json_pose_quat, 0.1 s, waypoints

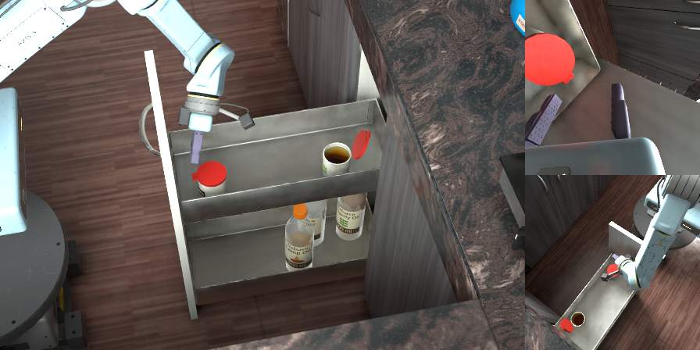R 525 -43 528, -30 -70 -65, 0 -68 73, 72. Camera 482 -1119 1869, 10 60 -80, 98 -19 -2
{"arm": {"position": [0.525, -0.043, 0.528], "rotation": [0.395, 0.906, -0.060, -0.138], "gripper": 0.072}}

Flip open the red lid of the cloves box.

{"arm": {"position": [0.523, -0.044, 0.526], "rotation": [0.397, 0.905, -0.061, -0.141]}}
